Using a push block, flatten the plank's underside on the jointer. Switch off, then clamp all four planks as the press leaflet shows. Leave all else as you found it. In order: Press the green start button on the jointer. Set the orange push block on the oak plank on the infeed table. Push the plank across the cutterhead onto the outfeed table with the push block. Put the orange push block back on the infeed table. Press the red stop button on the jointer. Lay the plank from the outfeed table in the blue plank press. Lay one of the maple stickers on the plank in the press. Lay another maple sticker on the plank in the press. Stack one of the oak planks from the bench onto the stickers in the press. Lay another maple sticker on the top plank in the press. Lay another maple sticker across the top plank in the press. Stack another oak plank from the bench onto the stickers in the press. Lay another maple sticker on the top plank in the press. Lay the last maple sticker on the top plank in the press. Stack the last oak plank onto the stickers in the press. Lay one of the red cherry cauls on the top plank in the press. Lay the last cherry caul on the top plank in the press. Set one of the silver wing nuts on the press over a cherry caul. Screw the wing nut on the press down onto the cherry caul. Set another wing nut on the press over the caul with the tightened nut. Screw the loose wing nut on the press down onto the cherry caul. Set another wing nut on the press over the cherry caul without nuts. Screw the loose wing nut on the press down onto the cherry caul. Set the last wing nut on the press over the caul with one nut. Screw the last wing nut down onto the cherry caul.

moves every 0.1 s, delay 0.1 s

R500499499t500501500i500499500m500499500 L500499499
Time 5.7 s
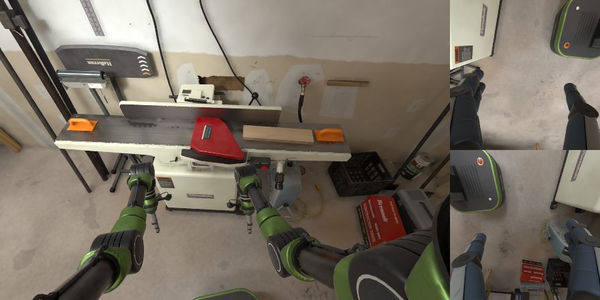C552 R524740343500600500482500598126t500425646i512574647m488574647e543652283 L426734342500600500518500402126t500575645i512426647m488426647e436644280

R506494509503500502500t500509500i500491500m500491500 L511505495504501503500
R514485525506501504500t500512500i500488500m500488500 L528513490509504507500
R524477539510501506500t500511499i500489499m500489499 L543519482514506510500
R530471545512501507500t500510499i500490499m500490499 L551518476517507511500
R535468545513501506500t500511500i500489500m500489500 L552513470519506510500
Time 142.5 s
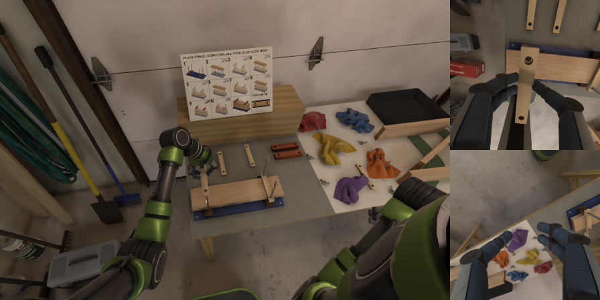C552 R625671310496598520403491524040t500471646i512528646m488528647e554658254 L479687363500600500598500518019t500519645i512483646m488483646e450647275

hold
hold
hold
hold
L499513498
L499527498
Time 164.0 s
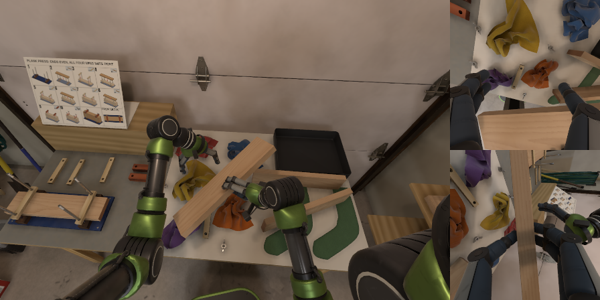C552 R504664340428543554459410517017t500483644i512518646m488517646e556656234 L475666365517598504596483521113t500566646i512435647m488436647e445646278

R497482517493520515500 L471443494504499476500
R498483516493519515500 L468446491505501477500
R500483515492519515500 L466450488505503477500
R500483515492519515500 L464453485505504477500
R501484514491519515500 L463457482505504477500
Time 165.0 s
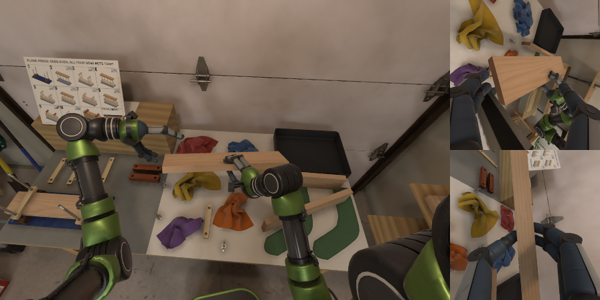C552 R504654352447536577510413548017t500483644i512518646m488517646e555658243 L452637355570570513569429511113t500566646i512435647m488436647e428648271

R502489508488517514500 L487550478503499477500
R502491507487517514500 L507550486502498483500
R502492506487517514500 L528545495501498490500
R502493504486517514500 L547539503
R502493503486516514500 L553534506
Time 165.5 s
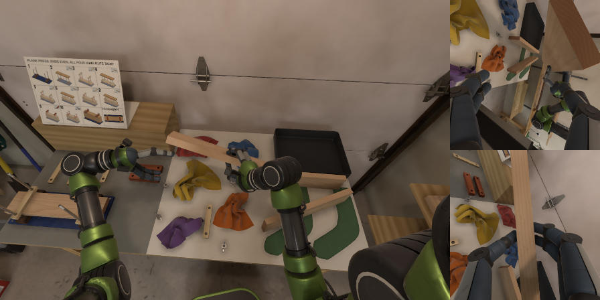C552 R505651356461542582541429557017t500483645i512518646m488517646e554658248 L455656350585550515549413509113t500566646i512435647m488436647e432653261

R502493502486516514500 L541524505
R501494501485516513500
R500494499485515513500 L509505500
R498494497484515513500
R497495496484514513500
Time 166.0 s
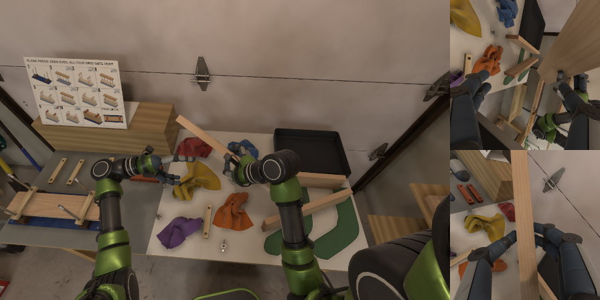C552 R505649357470553579565451558017t500483645i512518646m488517646e552658253 L464663352585550516549413509113t500566646i512435647m488436647e435653259

R497495495483514512500
R497495494483514512500
R497496492482514512500
R496496491482513512500
R494495490481512511500
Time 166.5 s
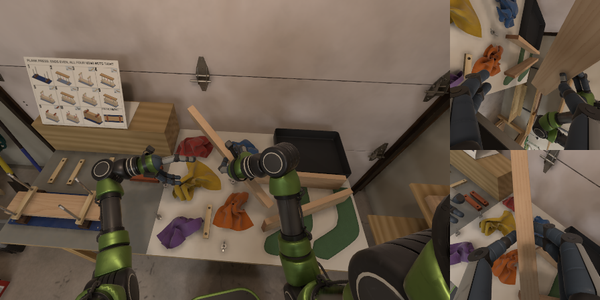C552 R504649355474567569582477553017t500483645i512518646m488517646e551658258 L465663352585550516549414509113t500566646i512435647m488436647e435654259

R493494489481512511500
R493494487480512511500
R492493486480511511500
R492493484479511510500
R491492484479510510500
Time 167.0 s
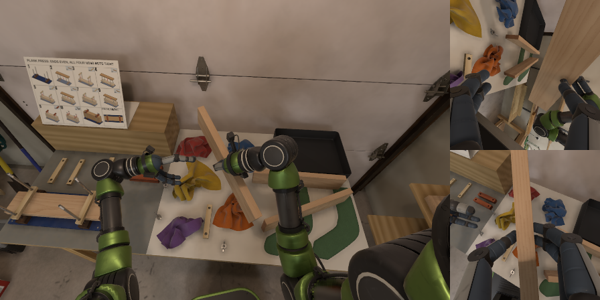C552 R502648351474579555590501543017t500483645i512518646m488517646e549657263 L465663352585550516549414509113t500566646i512435647m488436647e435654259

R491491482478510510500
R490490481478509510500
R489489480478509509500
R488488479477508508500t500529486i500473486m500473486
R487488479477507508500
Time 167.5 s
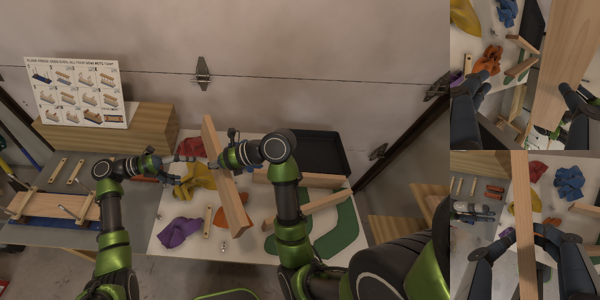C552 R497645343468590530594525525018t500483645i512517646m488517646e548656268 L465663352585550516549414509113t500566646i512435647m488436647e435654259

R482493483481504510500
R479499488485501511500
R482502493491500509500t500531484i500474487m500474487
hold
hold
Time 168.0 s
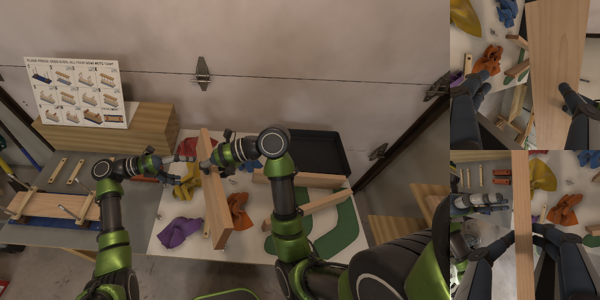C552 R490644339459590514591539515018t500482645i512517645m488516646e547656269 L465663352585550516549414509113t500566646i512435647m488436647e435654259

hold
R501497498500500501500
hold
hold
R491514512504502506500
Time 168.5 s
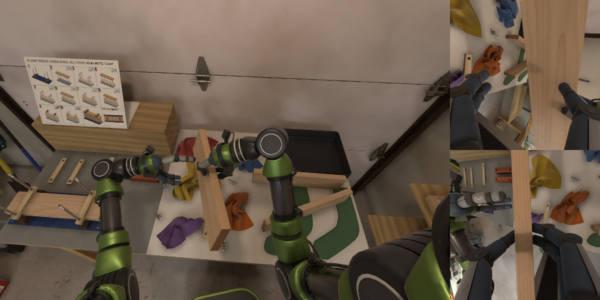C552 R489645338458590513590540515018t500482645i512517645m488516646e547656269 L465663352585550516549414509113t500566646i512435647m488436647e435654259

R481530525509504510500
R478547534514507512500
R482551536517508511500
R490540526513507507500
R497523514508505504500
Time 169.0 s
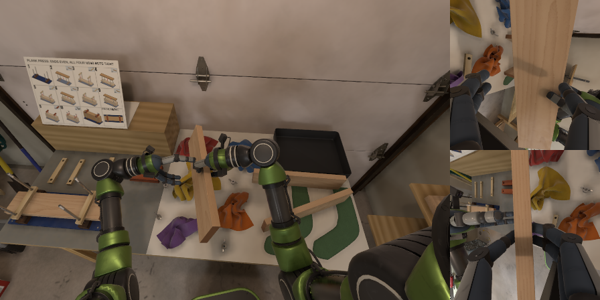C552 R483658349449581528586549516018t500482645i512517645m488516646e550658260 L465663352585550516549414509113t500566646i512435647m488436647e435654259

R500508505
R501500501502501501500
hold
hold
L513506503499499500500
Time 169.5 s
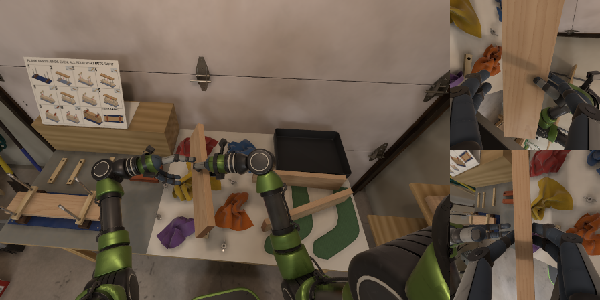C552 R482663352448579533585550515018t500482645i512517645m488516646e550658259 L465663352585550516549413509113t500566646i512435647m488436647e435654259

L524512506498499500500
L528515507
L524513505
L519510503
L516508501
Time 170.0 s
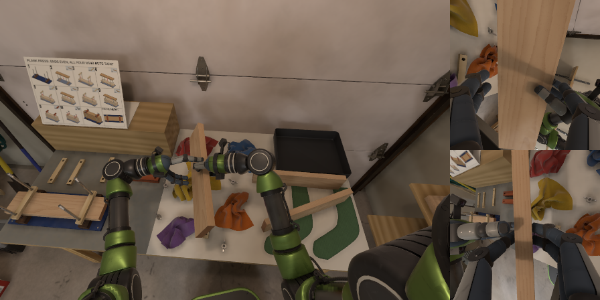C552 R482663352448579533585550515018t500482645i512517645m488516646e550658259 L472667354585550515549414511113t500566646i512435647m488436647e437654259

L511505500
hold
hold
L501500499
hold
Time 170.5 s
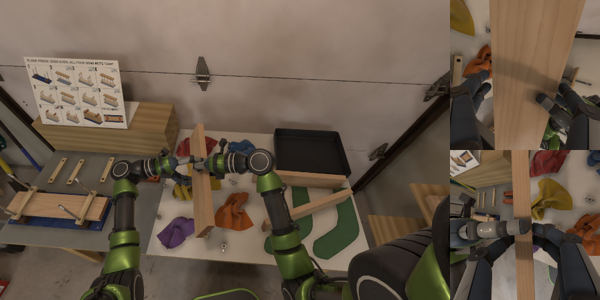C552 R482663352448579533585550515018t500482645i512517645m488516646e550658259 L476669355585550515549414511113t500566646i512435647m488436647e438654259

hold
Lt500496500i500503500m500503500
Lt500495500i500504500m500504500
Li500504500
Lt500496500i500504500m500504500
Lt500496500i500504500m500504500
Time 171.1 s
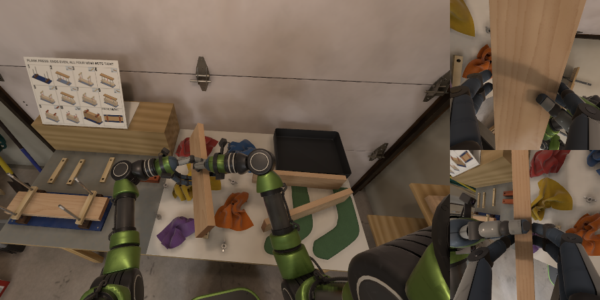C552 R482663352448579533585550515018t500482645i512517645m488516646e550658259 L476669355585550515549414511102t500560646i512440647m488441647e438654259

Lt500496500i500504500m500504500
Lt500501500i500504500m500504500
Lt500501500i500504500m500504500
Li500504500m500499500
Lt500493501m500504501
R500498498 Lt500478501i500515501m500515501
Lt500464497i500526499m500527499
Lt500460495i500531498m500531498
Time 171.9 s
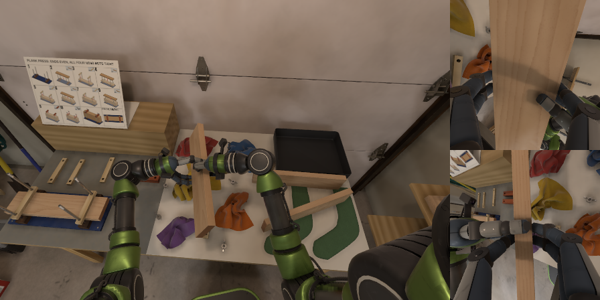C552 R482663352448579533585550515018t500482645i512517645m488516646e550658259 L476669355585550515549414511094t500555646i512445647m488444647e438654259

Lt500460495i500533498m500533498
Lt500461495
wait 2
R501499498t500517494i500487495m500487495
Rt500501500i500499500m500499500
Rt500499500i500501500m500501500
Rt500498500i500502500m500502500
Rt500497499i500503499m500503499
Rt500491500i500508500m500507500
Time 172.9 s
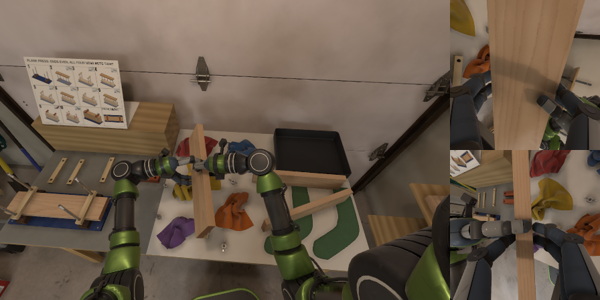C552 R482662352448579533585550515024t500479646i512520646m488520646e550658259 L476670355585551515549414511093t500554645i512444647m488444647e438654259

Ri500509500m500508500
Rt500494500i500505501
Ri500502501
hold
R500499499
hold
R503495496
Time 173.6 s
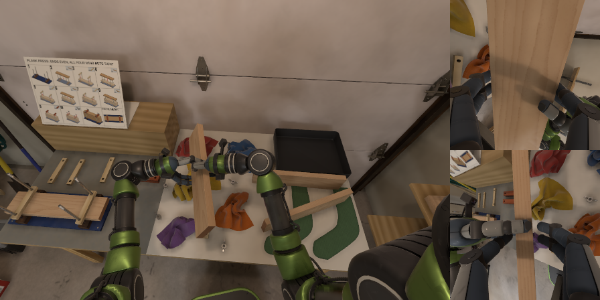C552 R482663352448579533585550515040t500471646i512528647m488528646e550658259 L476669355585551515549414511093t500554645i512444647m488444647e438654259

R508488491
R513482486
R516478483
R517477481
R517476481
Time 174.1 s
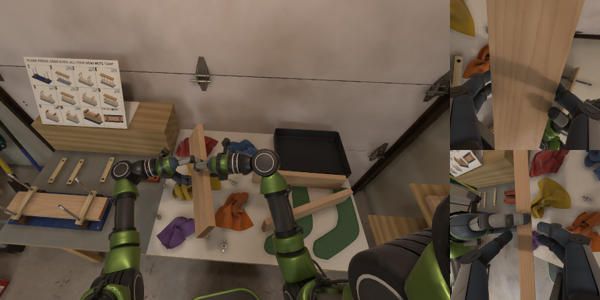C552 R486657348448579533585550515040t500471646i512528647m488528646e551658256 L476669355585551515549414511093t500554645i512444647m488444647e438654259

R514480484 L492500500498497501500
R509486489 L479504502495491505500
L466508503493485508500
R501497497 L458510503492481510500
L453510503491479510500
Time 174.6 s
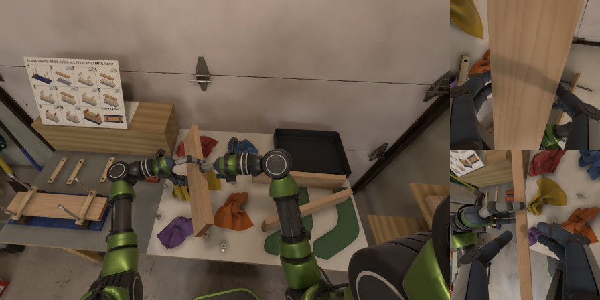C552 R490651344448579533585550515040t500471646i512528647m488528646e552658254 L469672356580556521552417520093t500554645i512444647m488444647e437655256

L452508502492478509500
L451507500492478509500
L451505499492478508500
L450504497493478508500
L449502495493477508500
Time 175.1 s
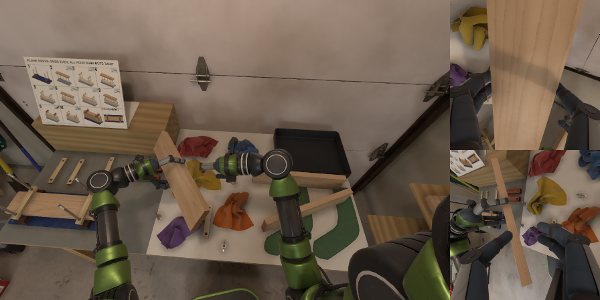C552 R490651344448579533585550515040t500471646i512528647m488528646e552658254 L450676357564568535552428545093t500554645i512444647m488444647e437656249

L448501493494477507500
L448499491495476507500
L448498490496476506500
L448496488496476506500
L447494486497476506500
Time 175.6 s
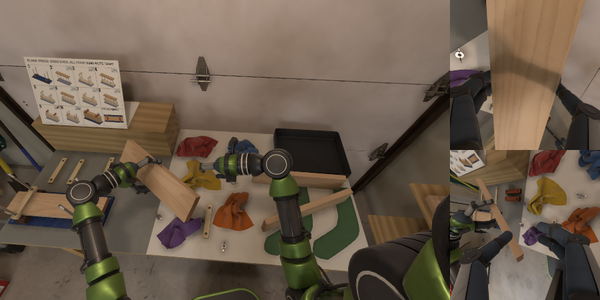C552 R490651344448579533585550515040t500471646i512528647m488528646e552658254 L429677355544577547541436565093t500554645i512444647m488444647e439657241

L447492484497476506500
L448490482498476505500
L448488479499475505500
L449486477500475505500
L449485475500475505500
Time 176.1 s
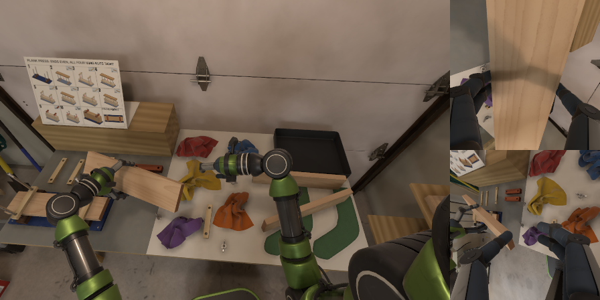C552 R490651344448579533585550515040t500471646i512528647m488528646e552658254 L407675349521581555521441578093t500554645i512444647m488444647e442658235

L458486478500480505500
L473489485500487503500
L488493492
hold
hold
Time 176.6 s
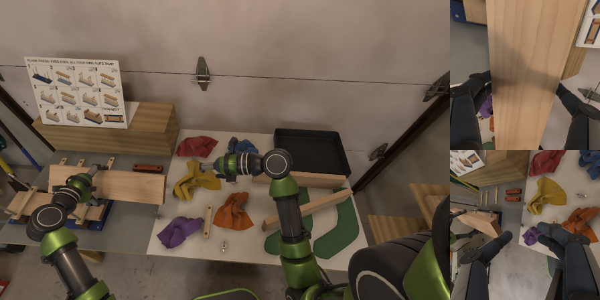C552 R490651344448579533585550515040t500471646i512528647m488528646e552658255 L394671344505581558507442581093t500554645i512444647m488444647e444658233

hold
hold
hold
hold
R502499498 L502496498
R503499498 L502495498
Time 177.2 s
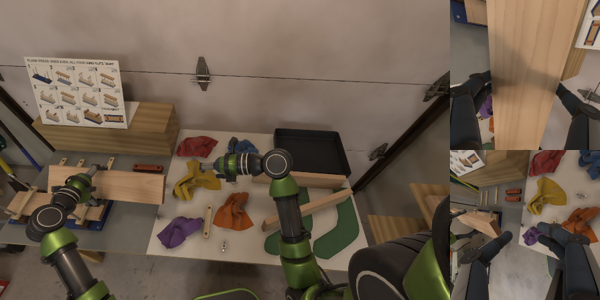C552 R490651344448579533585550515040t500471646i512528647m488528646e552658255 L394671344505581558507442581093t500554645i512444647m488444647e444658233

hold
hold
hold
hold
B501503500
B504512500
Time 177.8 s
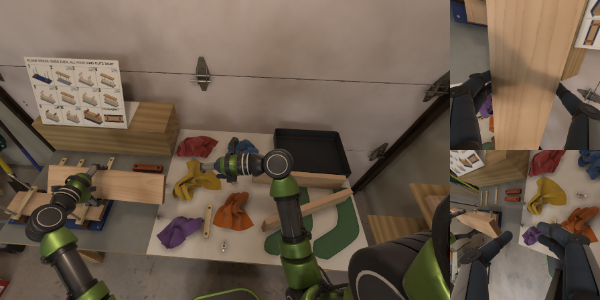C552 R490651344448579533585550515040t500471646i512528647m488528646e552658254 L394671343505581558507442581093t500554645i512444647m488444647e443658233

B509526500
R496500500 B513540501
B516549501
B516550501
B515545501
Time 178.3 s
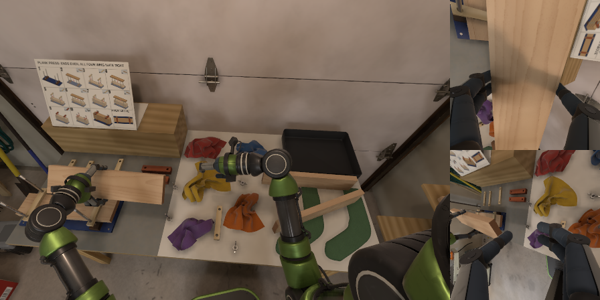C552 R489651344448579533585550516040t500471646i512528647m488528646e548658255 L393671344505581558507442581093t500554645i512444647m488444647e439658233

B512535501
B507520500
hold
hold
hold
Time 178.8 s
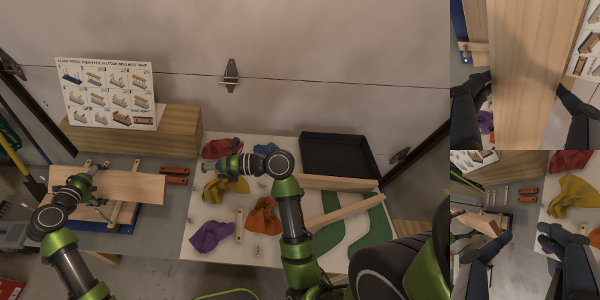C552 R492651344448579533585550515040t500471646i512528647m488528646e555658253 L396671343505581558507442581093t500554645i512444647m488444647e447658232

L499498499
hold
hold
hold
hold
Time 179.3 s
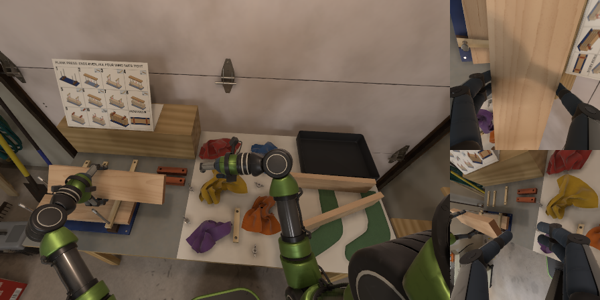C552 R490652344448579533585550515040t500471646i512528647m488528646e553658254 L394671344505581558506442581093t500554645i512444647m488444647e444658232

hold
hold
hold
hold
hold
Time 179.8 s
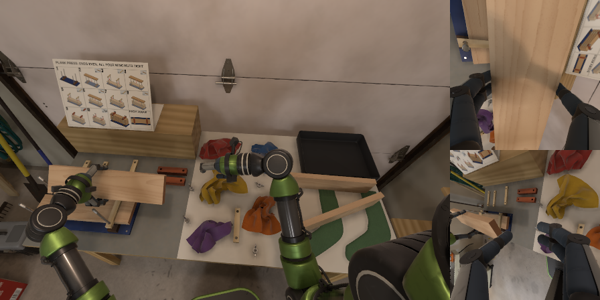C552 R490651344448579533585550515040t500471646i512528647m488528646e552658255 L394671343505581558507442581093t500554645i512444647m488444647e443658233

L500503500
L500507500
hold
hold
hold
